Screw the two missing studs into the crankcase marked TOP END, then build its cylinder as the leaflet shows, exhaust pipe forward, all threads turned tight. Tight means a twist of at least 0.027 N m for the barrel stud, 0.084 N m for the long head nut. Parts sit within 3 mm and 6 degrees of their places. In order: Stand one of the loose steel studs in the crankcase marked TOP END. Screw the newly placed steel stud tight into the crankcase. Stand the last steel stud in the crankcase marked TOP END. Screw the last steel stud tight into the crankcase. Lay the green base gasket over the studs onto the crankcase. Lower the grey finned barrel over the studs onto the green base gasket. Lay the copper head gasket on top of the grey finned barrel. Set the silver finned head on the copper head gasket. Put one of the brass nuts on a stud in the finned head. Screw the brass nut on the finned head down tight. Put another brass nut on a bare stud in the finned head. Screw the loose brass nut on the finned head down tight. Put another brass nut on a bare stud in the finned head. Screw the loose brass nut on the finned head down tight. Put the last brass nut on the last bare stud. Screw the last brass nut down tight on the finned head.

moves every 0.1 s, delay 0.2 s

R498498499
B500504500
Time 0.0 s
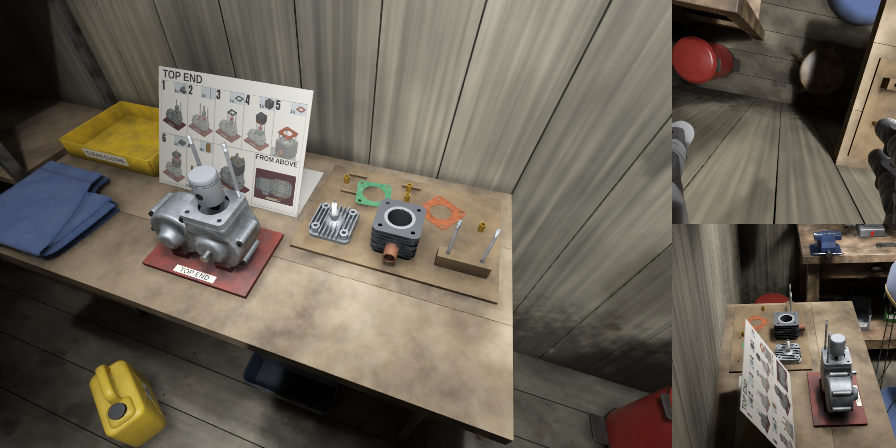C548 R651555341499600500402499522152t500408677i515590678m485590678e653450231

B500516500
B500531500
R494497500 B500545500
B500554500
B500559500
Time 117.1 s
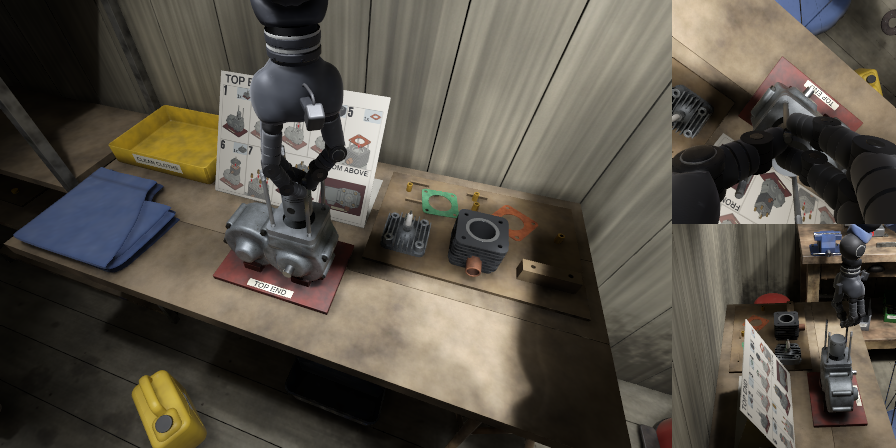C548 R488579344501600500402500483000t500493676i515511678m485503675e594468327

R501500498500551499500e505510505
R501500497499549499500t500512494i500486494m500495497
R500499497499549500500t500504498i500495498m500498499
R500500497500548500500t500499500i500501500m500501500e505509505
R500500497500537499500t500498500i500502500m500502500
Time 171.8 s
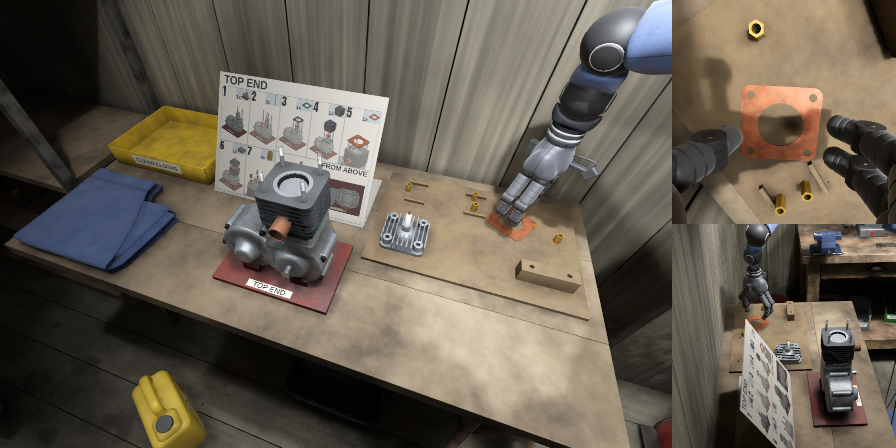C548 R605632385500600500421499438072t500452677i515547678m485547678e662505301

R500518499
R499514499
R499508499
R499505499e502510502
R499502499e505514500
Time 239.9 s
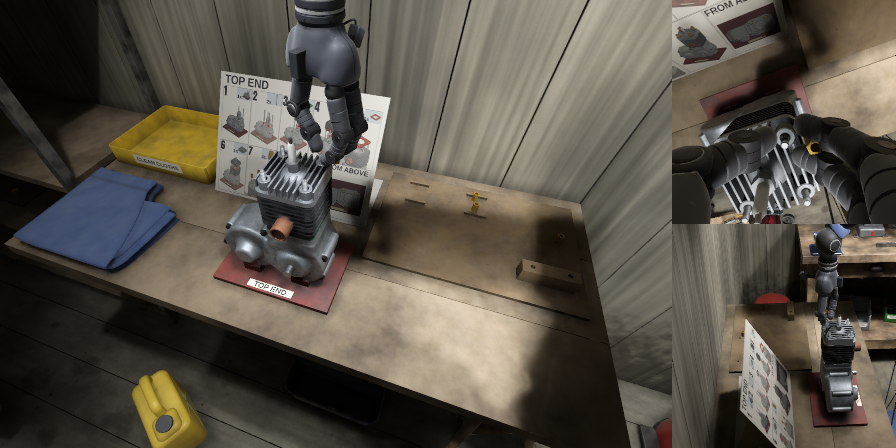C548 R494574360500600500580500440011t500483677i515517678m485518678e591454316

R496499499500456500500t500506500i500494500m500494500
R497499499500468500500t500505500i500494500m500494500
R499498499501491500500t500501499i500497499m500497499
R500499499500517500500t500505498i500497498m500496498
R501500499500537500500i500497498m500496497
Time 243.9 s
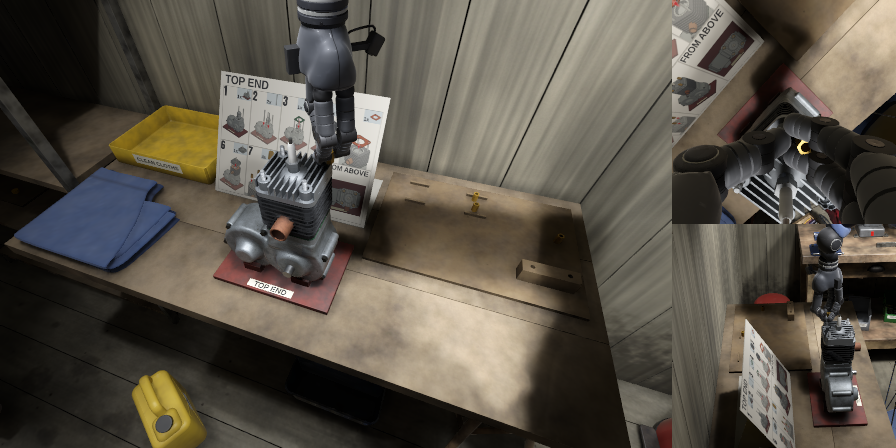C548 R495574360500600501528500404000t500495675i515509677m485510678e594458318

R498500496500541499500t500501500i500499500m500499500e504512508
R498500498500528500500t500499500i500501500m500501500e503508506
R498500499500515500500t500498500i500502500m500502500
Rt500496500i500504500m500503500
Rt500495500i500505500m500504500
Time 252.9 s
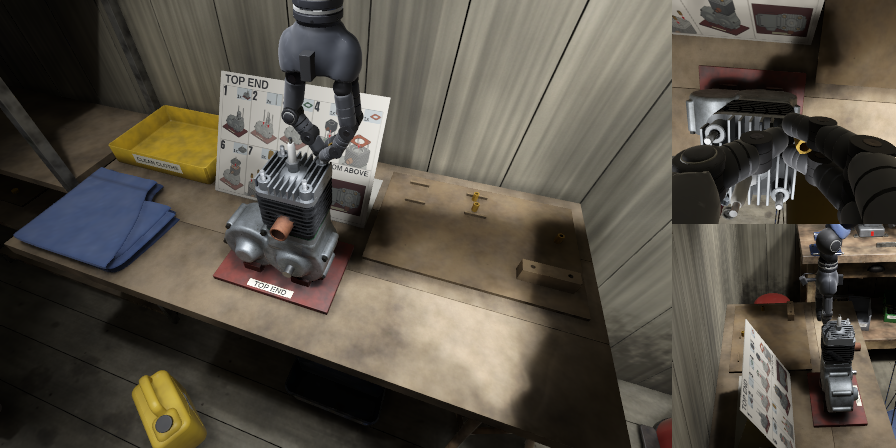C548 R494574361501600500592500462000t500493676i515508677m485510678e589452314

R499500499500504500500
R498500499t500503499
hold
R498500499500501500500
R499500498500513500500
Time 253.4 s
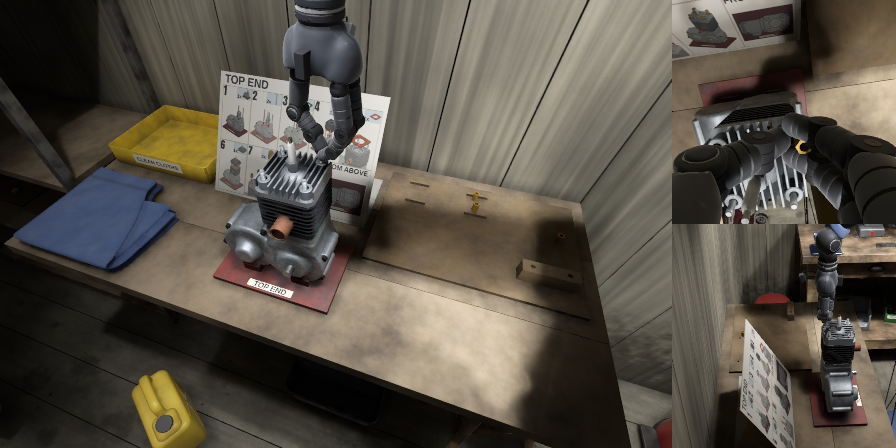C548 R494574361500600500585500448000t500494676i515507677m485510678e591453315

R500500498500529500500e504507506
R500500497500541500500
R500500497500546500500
R500501497500540500500
R500501498500528499500i500498499m500497499e503507505
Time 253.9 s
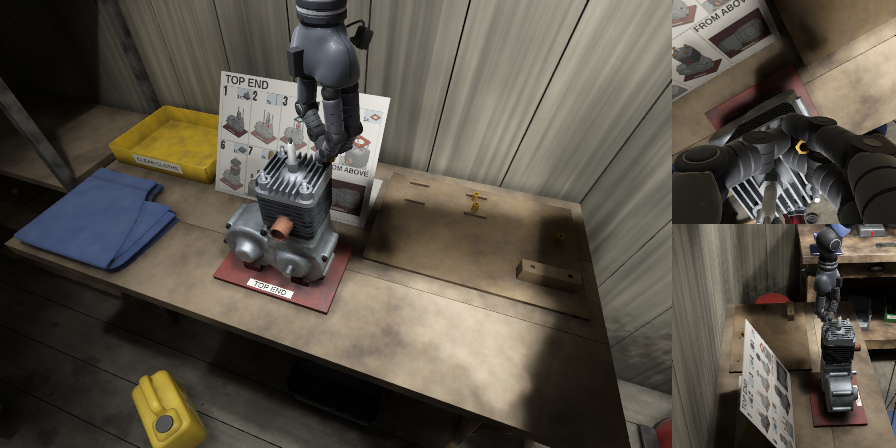C548 R495574360500600501555500417000t500494676i515507677m485509678e593456317

R499500499500515499500t500501500i500499500m500498500
Rt500499500i500501500m500501500
R499501499500501500500t500498500i500502500m500502500
Rt500496500i500503500m500503500
Rt500495500i500505500m500504500
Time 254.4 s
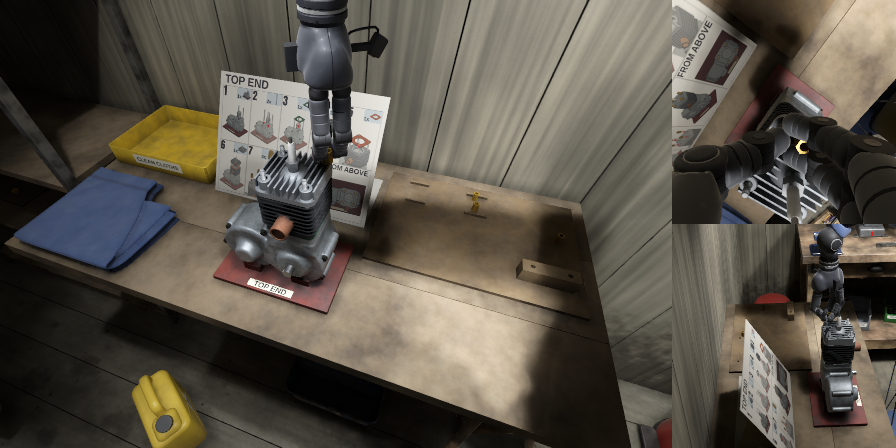C548 R495574360501600500523500403000t500494676i515508678m485510678e594458319

Rt500486500i500512500m500511500
Rt500485500i500513500m500512499
Rt500490501i500513501m500511500
Rt500497501i500509501m500508500
Rm500504500
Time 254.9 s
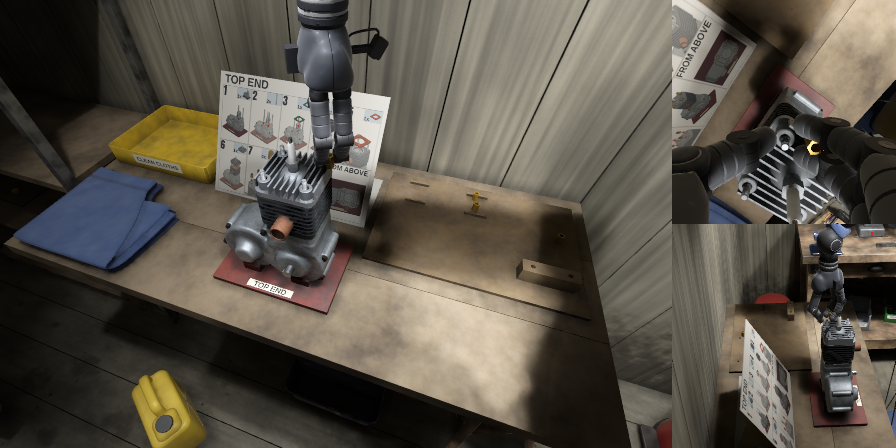C548 R495575359500600500523500403018t500480676i515519677m485521678e595459319

hold
Ri500501500m500499500
Ri500499500m500498500
Ri500498500m500496500
Ri500497500m500496500
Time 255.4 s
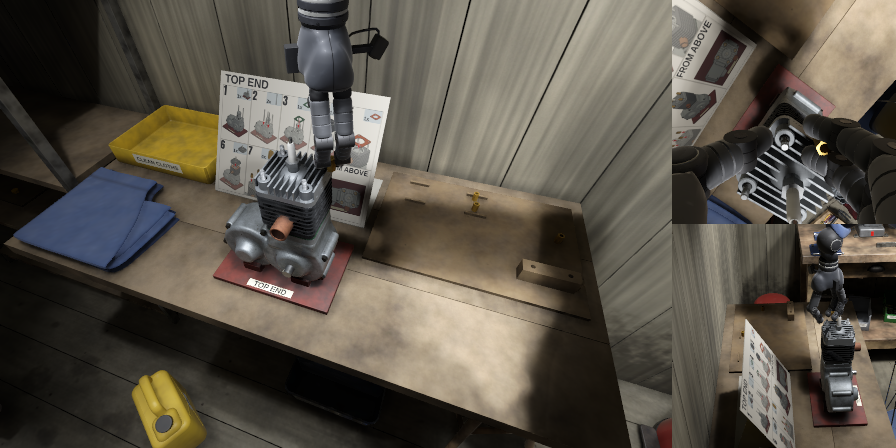C548 R495575360500600500523500403025t500479677i515526678m485527678e595459319

Rm500496500
Ri500498500m500496500
Ri500498500m500496500
hold
hold
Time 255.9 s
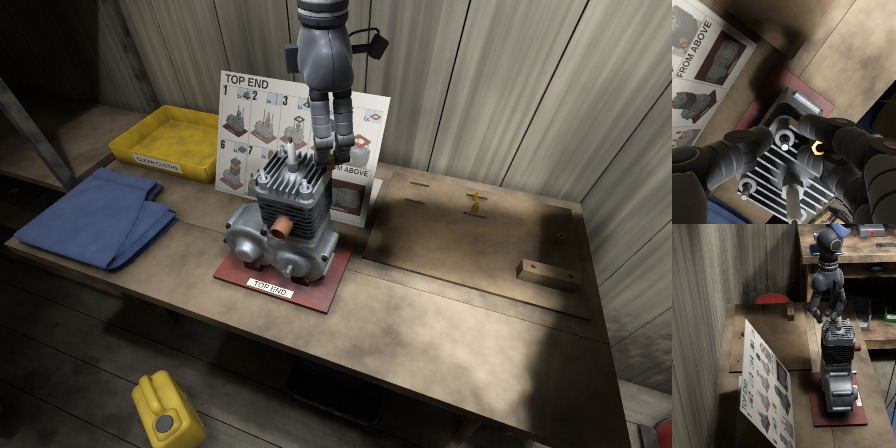C548 R495575360500600500523500403020t500479677i515522678m485523678e595459319

hold
hold
R498499500500489500500i500501501m500499499
R498499501500477500500
R497498501500467500500e494491495
R497498501500461500500
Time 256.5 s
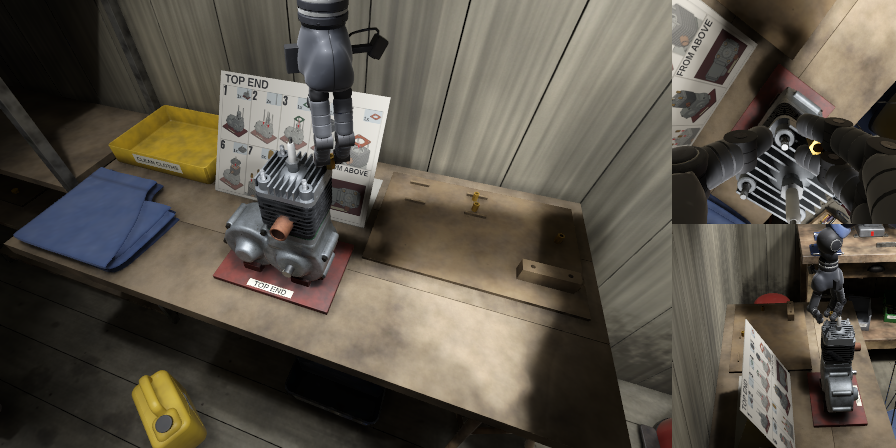C548 R495575360500600500528500404019t500479677i515520678m485521678e595459319

R496498500501458500500
R496500500501459500500t500505500i500495500m500496500
R496499500500459500500i500494500e491490493
R496499500500459499500t500506500
R496499500500460500500t500506500i500494500m500496501
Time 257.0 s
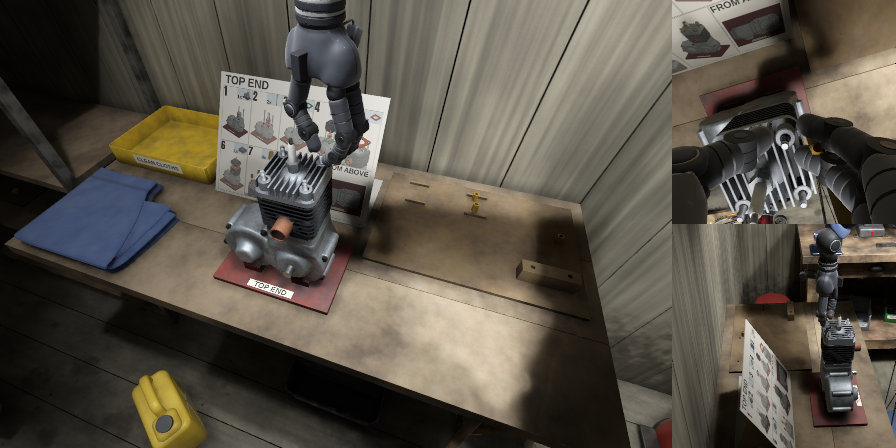C548 R494575361500600501582500443018t500479677i515520678m485520678e591454316

R497498499500464500500t500505500i500494500m500496501
R498499499500473500500t500505500i500494500m500496501
R498499499501485500500t500505500i500494500m500494500
R499499499501504500500m500494500
R500499499500523500500t500503499i500497499m500497499e505506504
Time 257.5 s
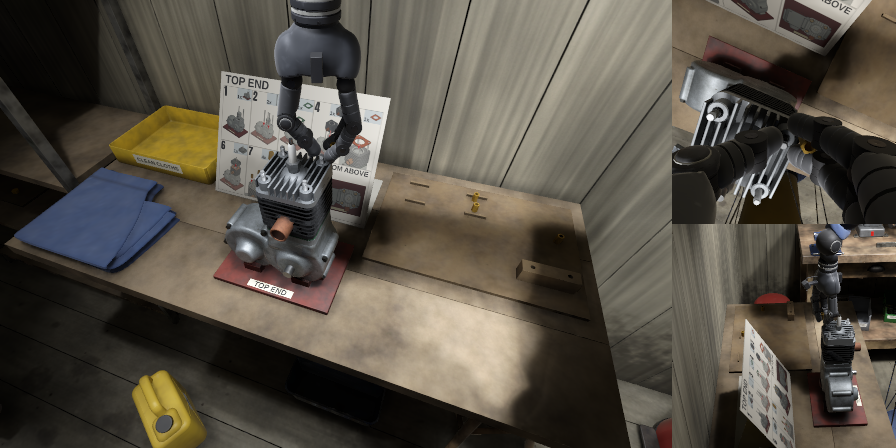C548 R493575361501600500600499505002t500488677i515511679m485514679e587449312

R501499499500535500500t500512494i500491495m500491495
R501499499500539500500t500522487i500484491m500483491
R501500499500533500500t500524486i500482491m500480490
R500500499500522500500t500516490i500486493m500486493
R499500499500511500500t500517490i500485493m500485493
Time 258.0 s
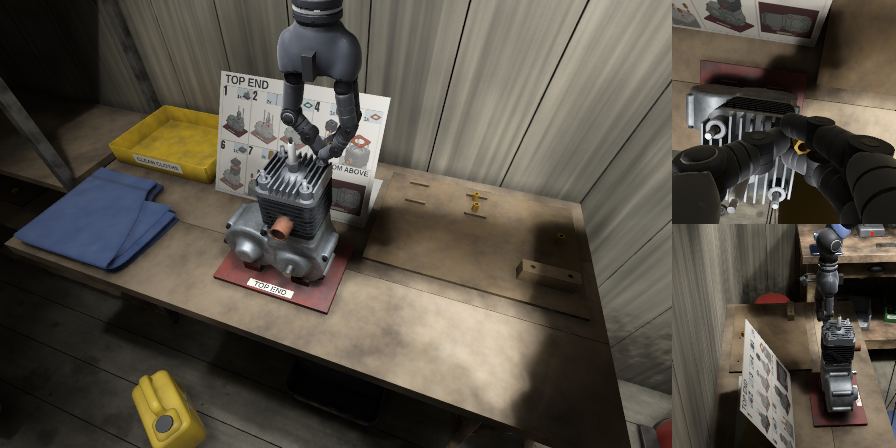C548 R494574361501600500594500467000t500496674i515505676m485507677e590452314

hold
Rt500518489i500484492m500484492
Rm500483492
R498500499500502500500t500519489i500483492
R499500499500515500500t500520488i500483491m500482491e501503503
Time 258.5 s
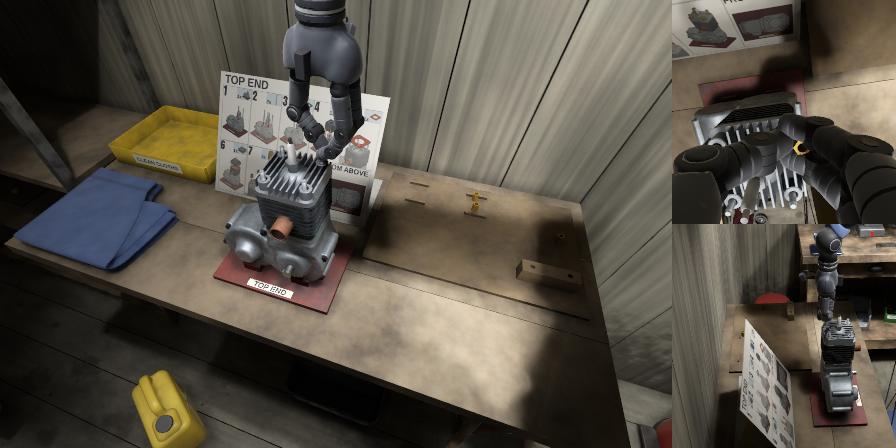C548 R494574361500600500586500448000t500497673i515504676m485507676e591454316

R499501498500530500500
R500501497500542500500
R500501497500546500500e508513509
R499501498500539500500
R499501498500527500500
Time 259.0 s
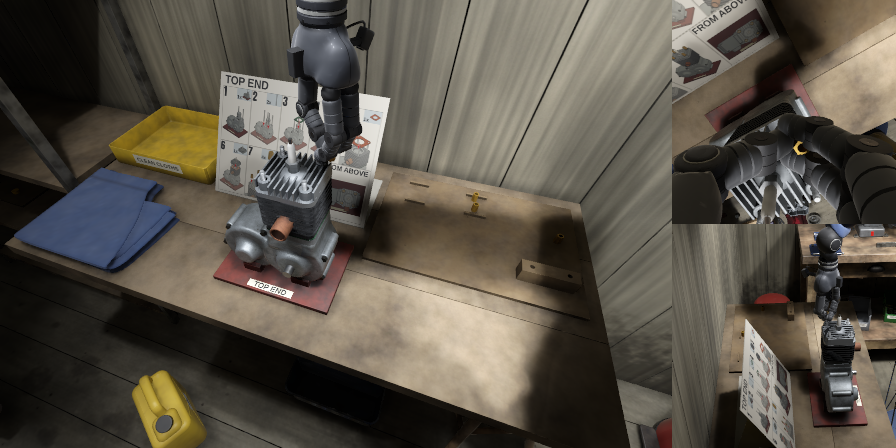C548 R495575360500600500554500416000t500497673i515504676m485507676e593456317

R498501499500515500500t500512492i500489494m500488494
Rt500496499i500503499m500501498
Rt500484503i500514502m500511501
Rt500482504i500515502m500513502
Rm500514503
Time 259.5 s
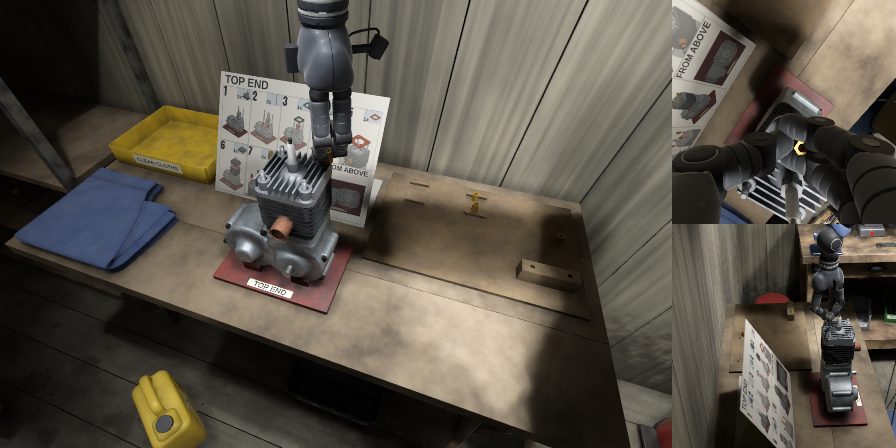C548 R495575359500600500522500403000t500496672i515505675m485508676e595459319

Ri500509502m500509502
R499498499i500506501m500506501
hold
Rm500501500
Rm500499500
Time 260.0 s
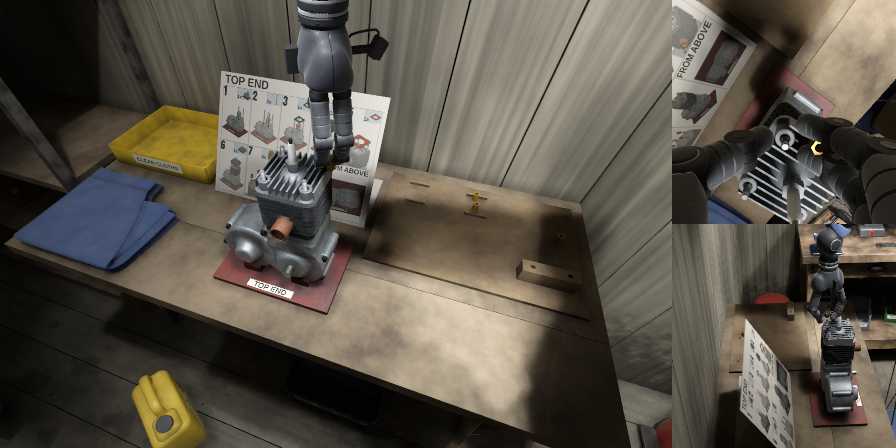C548 R495575360500600500523500403020t500479677i515521678m485524679e595459319

Rm500497500
Ri500500501m500496499
Ri500499500m500496499
Rm500495499
hold
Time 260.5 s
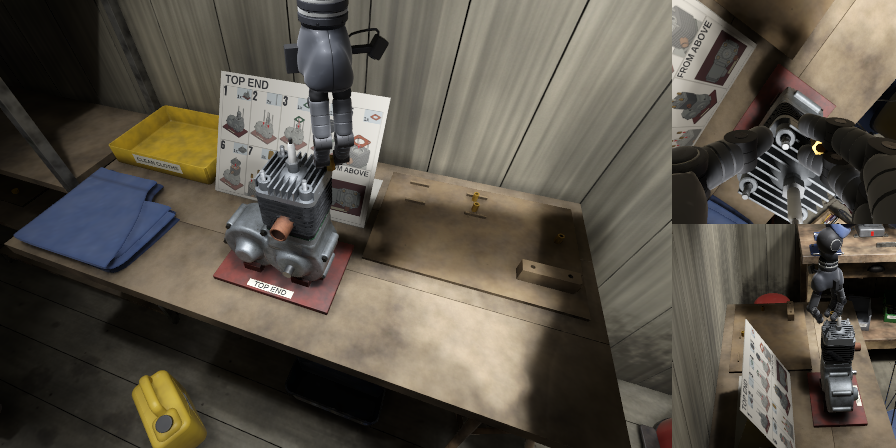C548 R495575360500600500523500403020t500479677i515521679m485523679e595459319

Rm500496499
hold
R499499499500497500500i500500501m500497499
R498499500500486500500i500500501
R498499500500475500500e495494496
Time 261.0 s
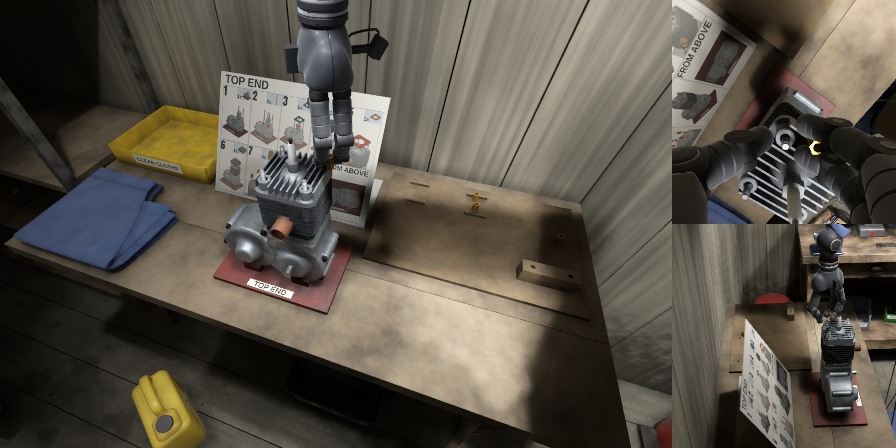C548 R495575360500600500523500403018t500479677i515520678m485520678e595459319

R497499501500466499500i500501500m500497500
R497498501500461500500
R497499501500459500500m500498500
R497499501501459500500t500505500i500495500m500494500e493490493
R496499500501458500500
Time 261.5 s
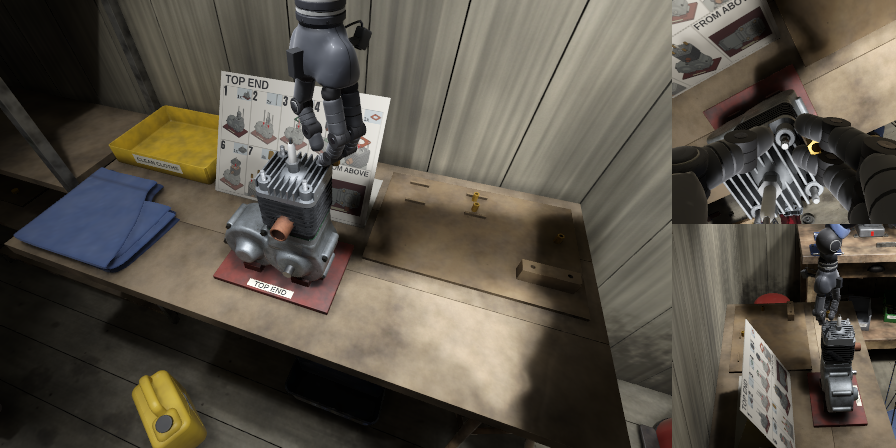C548 R495575360501600500569499428017t500479677i515518678m485519678e592456317

R495499499500459500500t500505500i500495500
R496499499500461500500t500505500i500495500m500494500e492492493
R497498500500466500500t500505500i500495500m500494500e493491492
R497498499500475500500t500505500i500495500m500494500
R498499499500488500500t500505500i500496500m500494499
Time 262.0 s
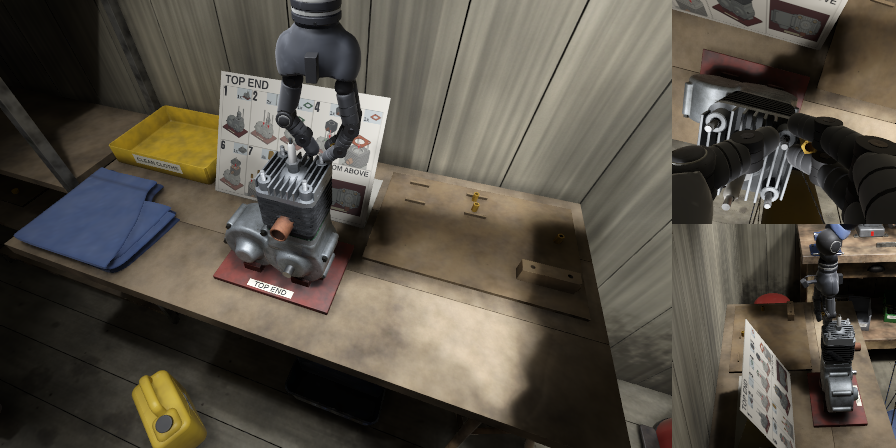C548 R493575361501600500600499492004t500485677i515512678m485513679e588450313

R499500499501508500500t500504498i500498499m500495498
R500499499500526500500t500512494i500492496m500489495
R501499499500537500500t500520488i500485492m500482491
R501500499500538500500t500522487i500483491m500479489e509511508
R500500499500530500500t500517491i500485493m500483492
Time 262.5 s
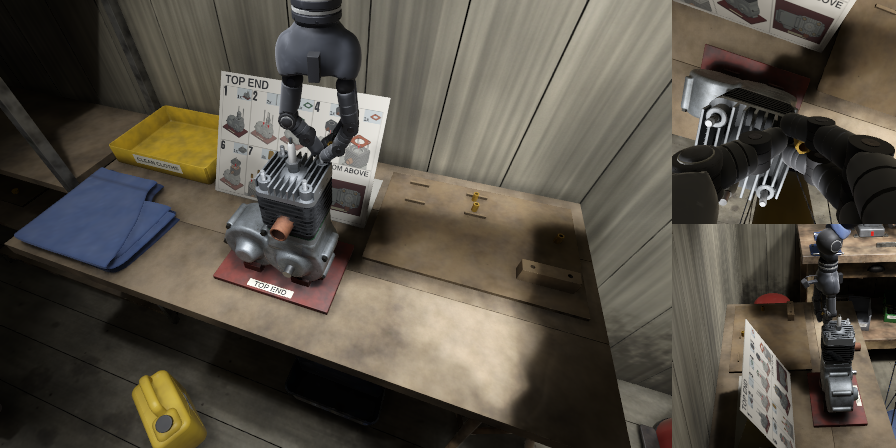C548 R494574361501600500599499485000t500493675i515505677m485508678e588450313

R499500499500520500500t500516491i500486493m500483492
Rt500517491i500485493
R498501500500503500500t500518490m500482491
Rt500518489i500484492m500481490
Rt500519489m500480490
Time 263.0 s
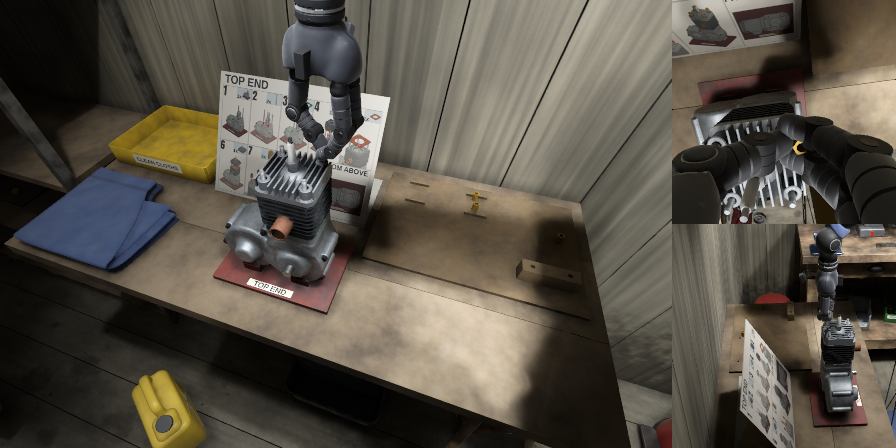C548 R494574361500600500586500449000t500497673i515504676m485506677e591453315

R498501500501503500500i500483491
R499501499501512499500
R499501499500521500500
R499501499500529500500e505508507
R500501499500530500500
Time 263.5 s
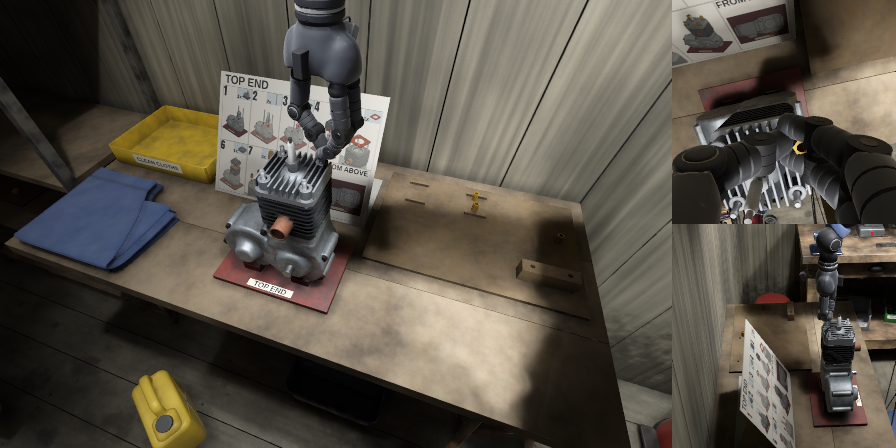C548 R494574361501600500579500439000t500497673i515504676m485506677e591454316

R499501499500525500500
R499501499500516500500t500517490i500484492m500481491
R498501500500508500500t500507495i500494496m500490495
R498501500t500492501i500508500m500505499
Rt500483504i500515502m500513501
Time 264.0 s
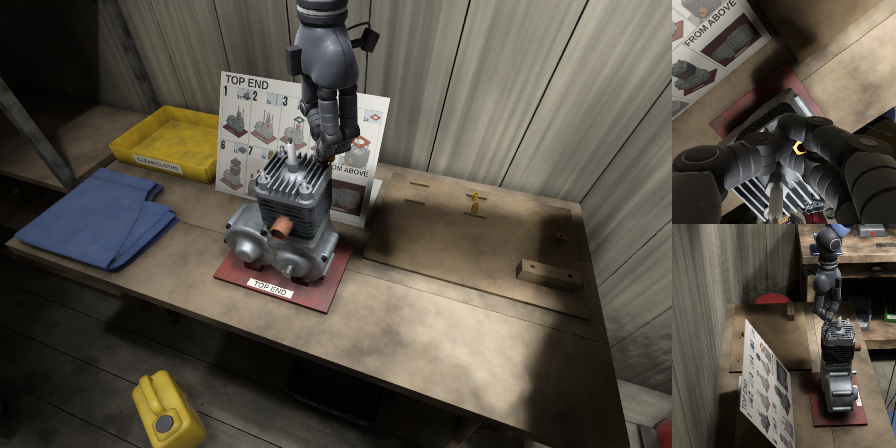C548 R495574360500600500549500413000t500497673i515504676m485506677e594457318

Rt500483504i500515502m500514501
Ri500512503m500513502
Rt500495501i500508502m500508501
Ri500505501
hold
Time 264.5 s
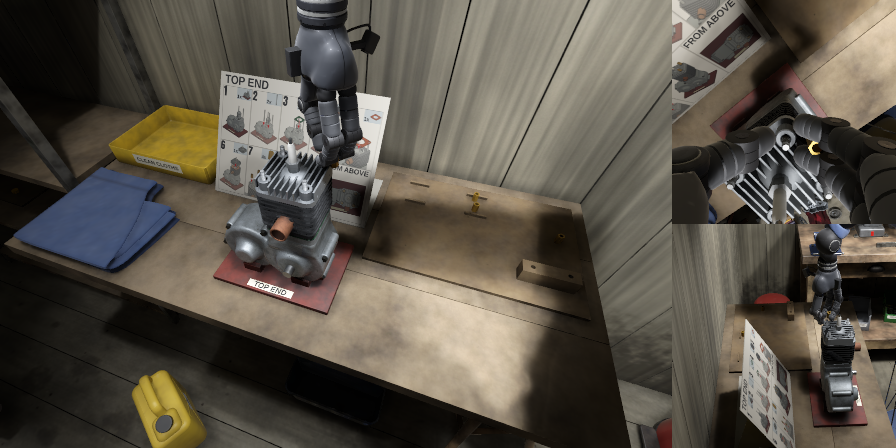C548 R495575360500600500549500413017t500480676i515518678m485521678e594458318

Ri500502500m500500499
Rm500499500
Rm500497500
Ri500499500m500497500
Rm500496500
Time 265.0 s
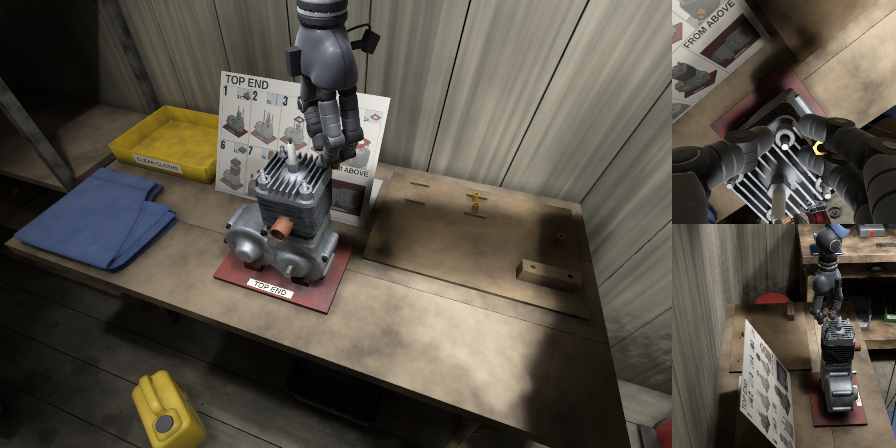C548 R495575360500600500549500413021t500479677i515522678m485524678e594458318

Ri500499500m500496499
Rm500496499
Rm500496499
R498499499500493500500i500499500
R498499500500483500500i500501500
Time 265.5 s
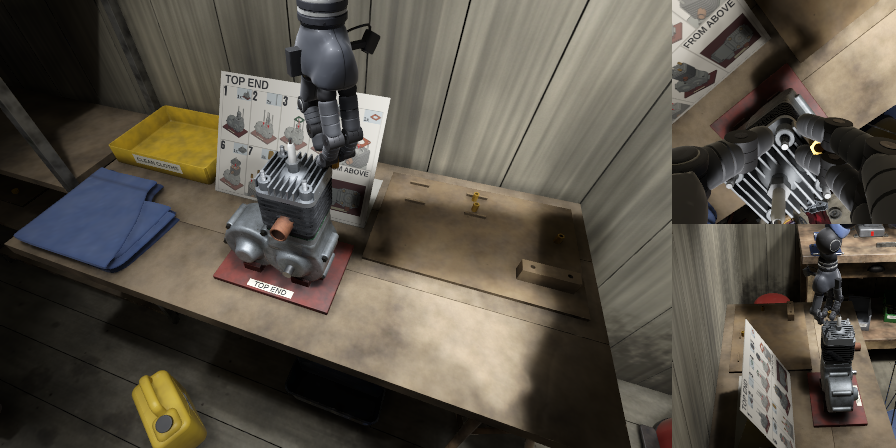C548 R495575360500600500549500413018t500479677i515520678m485521678e594458318

R498499500501475499500i500501500e494492495
R497499500501470499500i500501500
R496499500500467500500
R496499500500466500500t500503500i500499501m500496500e494493494
R497499500500466500500t500505500i500496500m500495500e494492493
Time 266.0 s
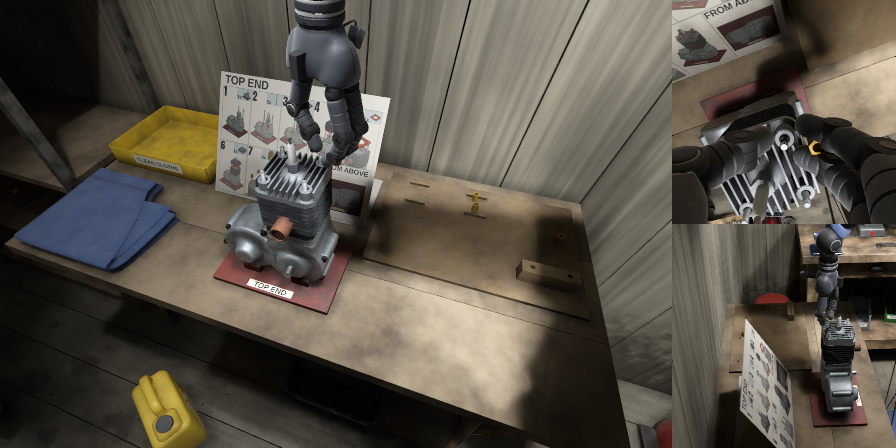C548 R494575360501600500578500437017t500479677i515519678m485520678e592455316

R497499500500466500500t500505500i500496500m500495500
R496498500500468500500t500505500i500495500m500494500
R497499499500471500500t500505500i500496500m500494500
R497499499500477500500t500505500i500496501m500494500
R498499499501485500500t500505500i500496500m500494499
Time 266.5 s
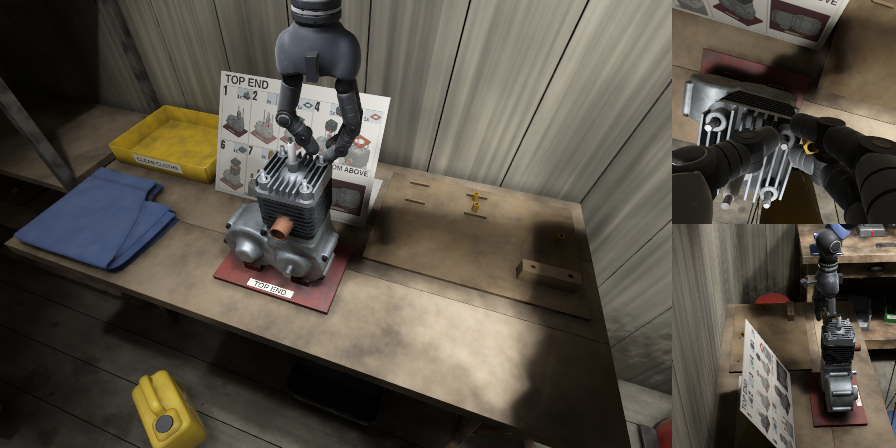C548 R493575361501600500600499492006t500485677i515513678m485515679e588450313

R499499499501502500500t500504500i500496500m500494499e500499499
R500499499500520500500t500505497i500497498m500495497
R501499499500533500500t500515492i500490495m500487494
R501499499500539500500t500524486i500484492m500480490
R501500499500535500500t500517491i500488494m500485493
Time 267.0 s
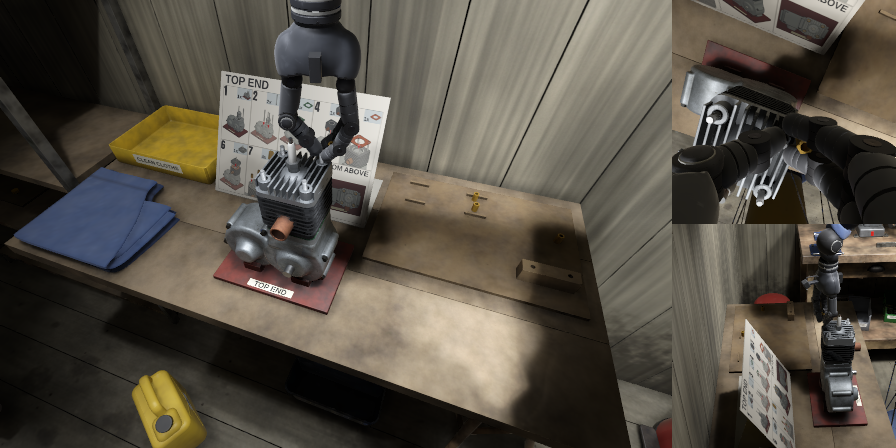C548 R494575361501600500600499491000t500491676i515507677m485510678e587449312

R500500499500525500500t500512493i500490495e505507506
R499500499500513500500t500513493i500490495
Ri500489495m500486494
Rt500514492
Rt500515492i500488494m500485493
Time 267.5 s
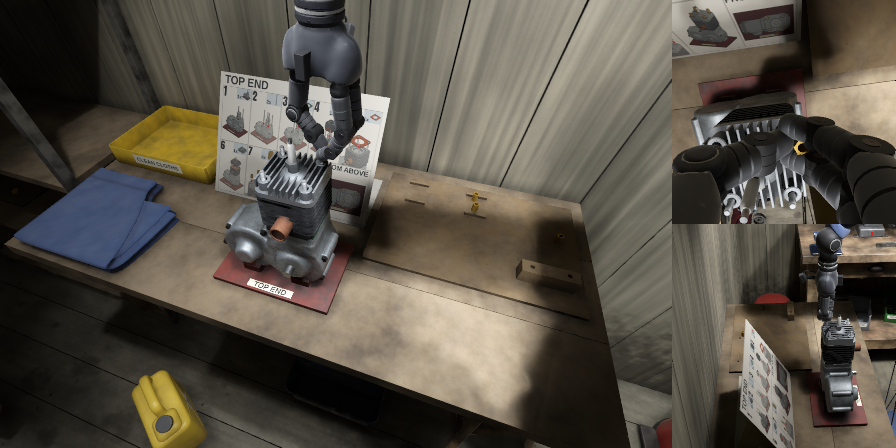C548 R494574361500600500586500449000t500497673i515505676m485507676e591453315

R498501499500501500500t500515491m500484493
R499501499500514500500t500516491i500487494
R500501498500531500500t500517490i500486493m500483492
R500501498500543500500e507511508
R500501497500549500500t500518489m500482491
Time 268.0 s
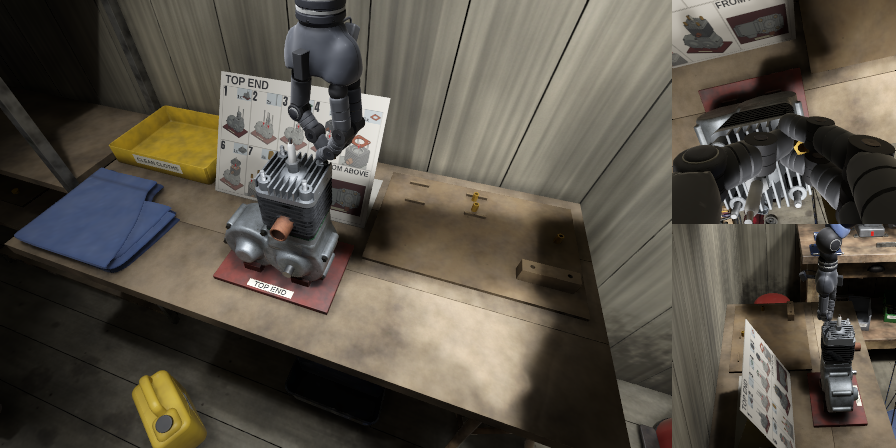C548 R495574361500600500578500438000t500497673i515505676m485507677e591454316

R500501497500551500500i500485492
R499501497499551500500t500519488m500481490e507514510
R499501497499549500500
R498501498500538500500t500518489
R498501499500524499500m500482491
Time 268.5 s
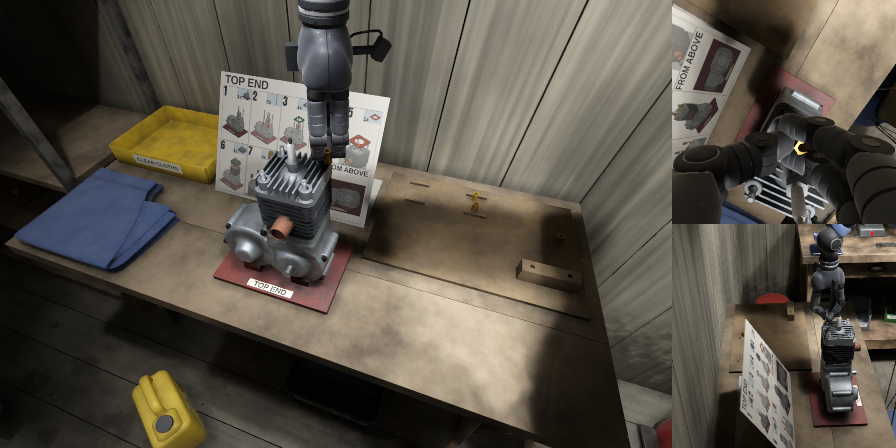C548 R495574359500600500503500400000t500498673i515504676m485507677e595460320

R498501500500512499500t500509494i500493496m500489494
Rt500493501i500506501m500503499
Rt500482503i500514502m500512501
Rt500482504i500514503m500513502
Ri500512502m500513502
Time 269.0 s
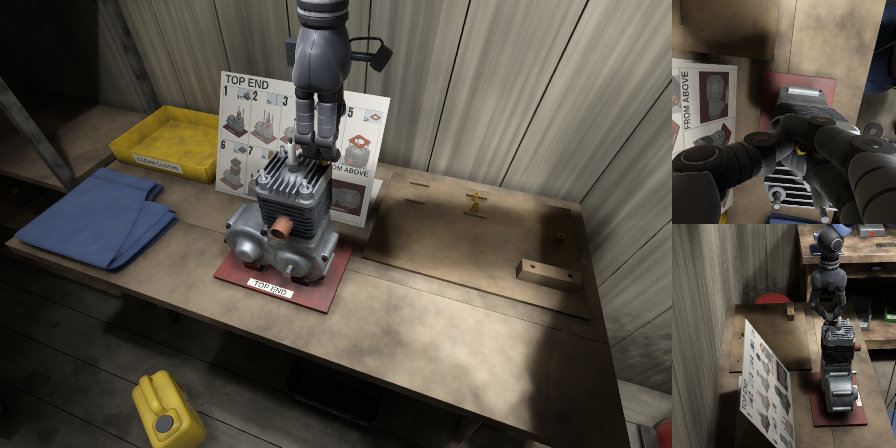C548 R495574359501600500472500404000t500496672i515506675m485508676e596463322

Ri500508501m500508501
Ri500505501m500505501
hold
Rm500501500
Rm500499499
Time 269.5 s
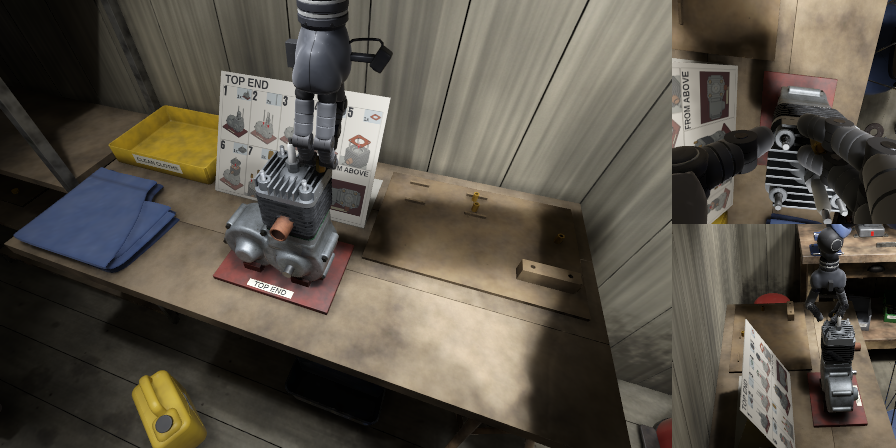C548 R495575359501600500472500404020t500480676i515521678m485524679e596463322

Rm500498499
Ri500500499m500497499
Ri500499500m500497500
R498499499500493500500i500499500m500496500
R498499500500478500500m500496500
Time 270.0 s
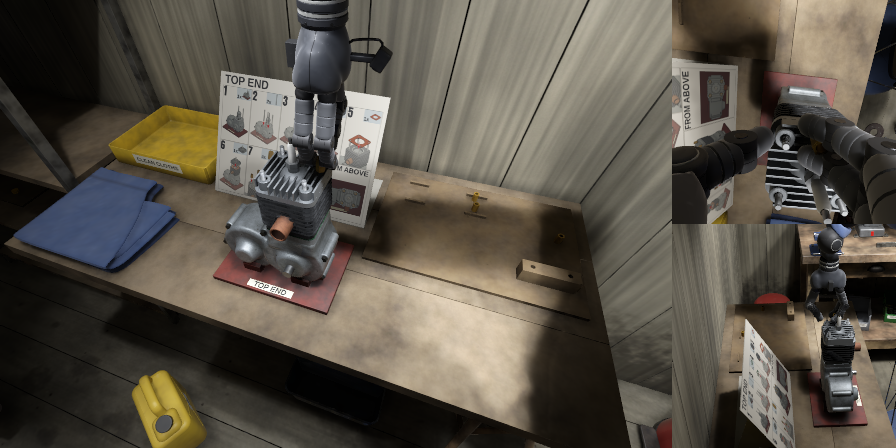C548 R495575359501600500472500404020t500479676i515521678m485523678e596463322

R499499501501465500500e497492494
R498499502501456500500m500497499
R498498502500451500500m500497499e494488492
R497498502500449500500
R497499502501449500500t500504500i500496500m500494500
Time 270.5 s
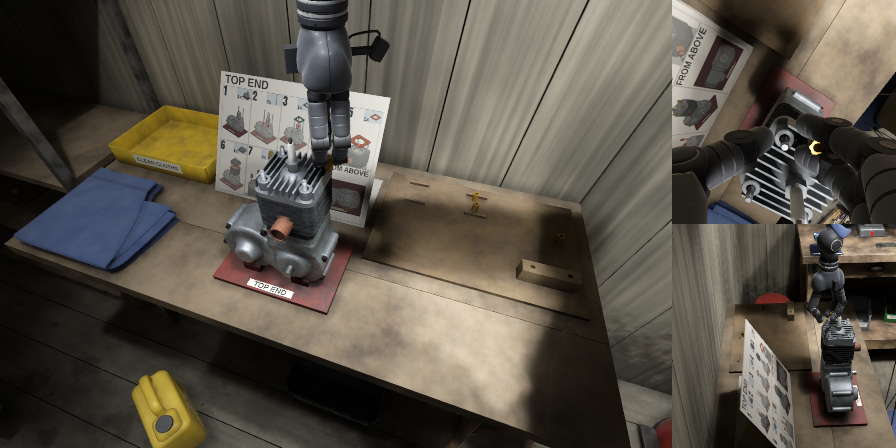C548 R495575359501600500525500403017t500479676i515519678m485520678e595460320

R496499501501449500500i500495500m500495500e492489492
R496499501500449500500t500505500i500495500m500495500e490488491
R495498500500450500500t500505500i500495500m500494500e490488490
R495499500500451500500t500504500i500495500e491489492
R496498499501461500500t500505500i500495500m500494500
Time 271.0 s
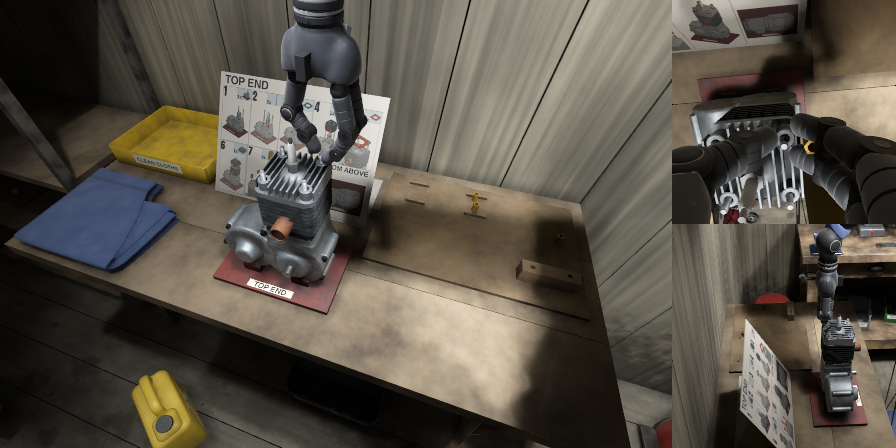C548 R494575361501600500592499462008t500484676i515514678m485515678e590453315

R498499499500475500500t500505500i500495500m500494499
R499499499500497500500m500498499
R500499500500518500500t500503498i500498499m500496498
R501500499500533500500t500510494i500493496m500490495
R501500499500539500500t500506496i500496497m500493497e509511508
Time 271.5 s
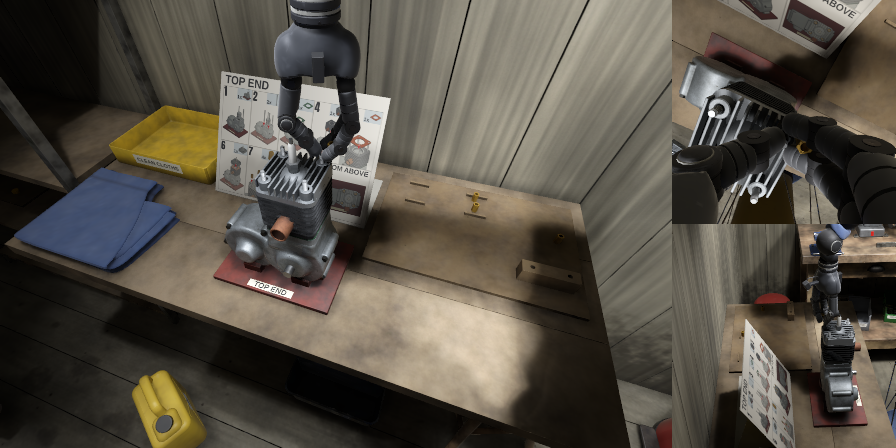C548 R493575361501600500600499502000t500490677i515507678m485510678e587449312

R501499499500534500500t500501500i500499500m500495499
R499499499500524500500m500497500
R498500499500513500500
Rt500501500
hold
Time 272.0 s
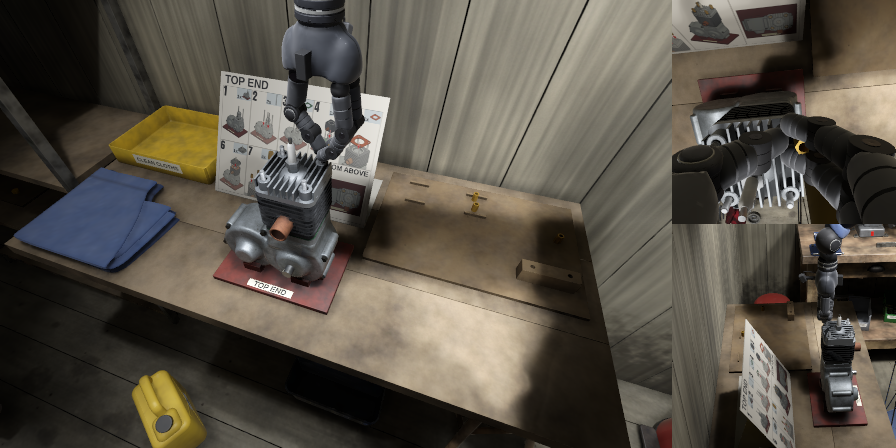C548 R494574361500600500587500450000t500492675i515506677m485508678e591453315

hold
Rm500498499
Rt500500499m500499500
Rt500499500i500501500m500501500
Rt500497500i500503500m500503500
Rt500496500i500505500m500504500
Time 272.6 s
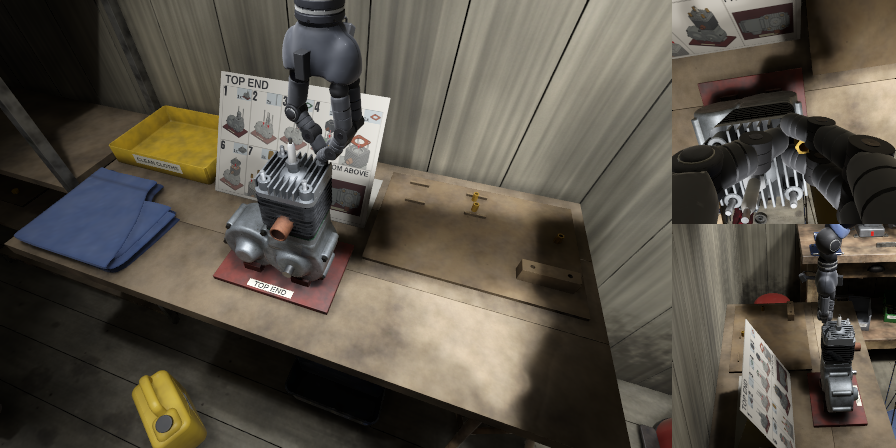C548 R494574361500600500586500448000t500492675i515506677m485509678e591454316

Rt500493501i500509500m500507500
Rt500493501i500510501m500508500
R499499499t500494501i500510501m500507500
Rt500496501i500508501m500505500
Rt500497501i500506501
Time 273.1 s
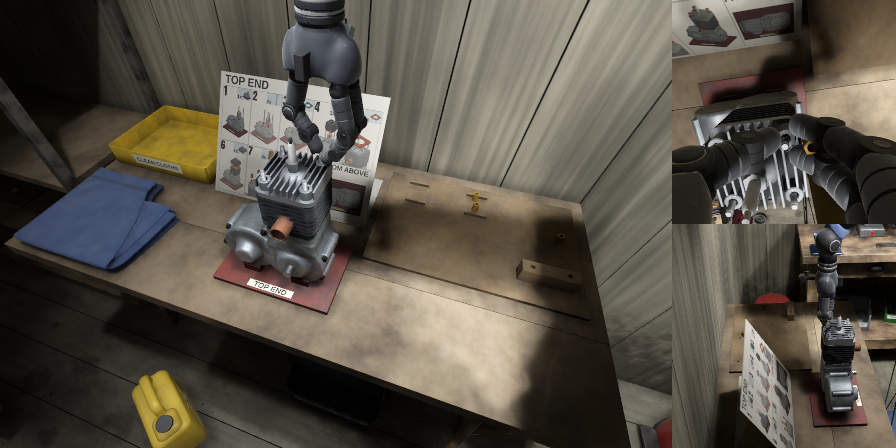C548 R494575361500600500586500449008t500485676i515515677m485517678e591454316

R499498499
R499495499m500499500
R499492499500501500500i500501500
R498488499500504500500m500497499
R497487498500509499500i500500501m500496499
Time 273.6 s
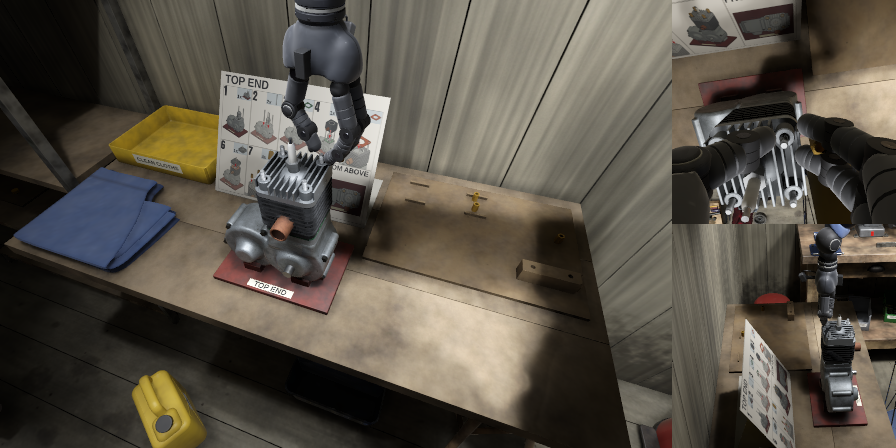C548 R494574361500600500586500449017t500481677i515521678m485521678e591454315

R494488494500518499500i500499500m500496499
R492491492500528500500m500496500e500502502
R494494495500536500500i500499500m500496500e502505505
R498496499500539500500e503509508
R499498501500540500500i500500501e504511509
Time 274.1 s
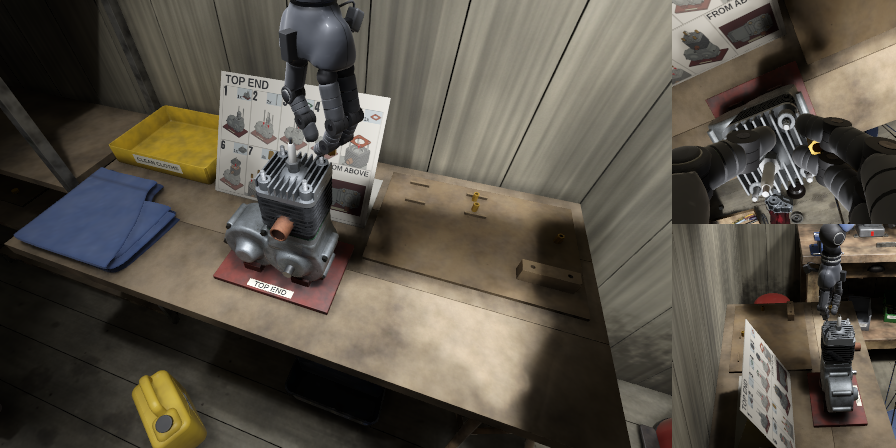C548 R493569359500600500565500424015t500481677i515519678m485519678e591453314

R499499501500536500500m500497499
R499499500500527500500
R498499499500517500500
R499499499500508500500
hold
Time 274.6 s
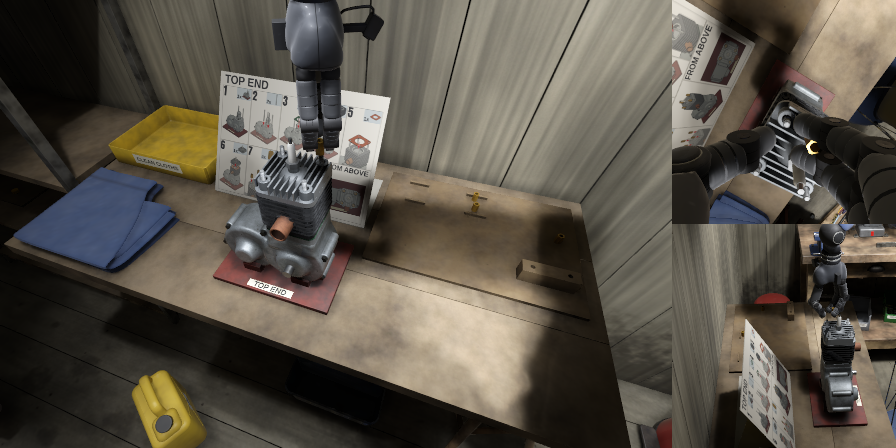C548 R492568359500600500510500401013t500481677i515517679m485517678e593457318

Ri500501500m500499500
hold
R498499501500500499500
R498499505501499498500i500501500
R499500509501499498500
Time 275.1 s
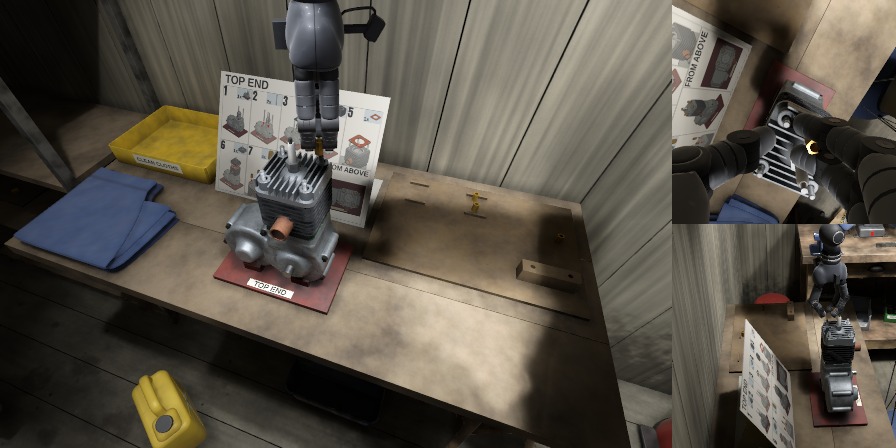C548 R493568359500600500506500400013t500481677i515517678m485517678e594457318

R499501510
R500504510500500499500i500501500
R500506508
R499507504
R498506501i500502500m500499500
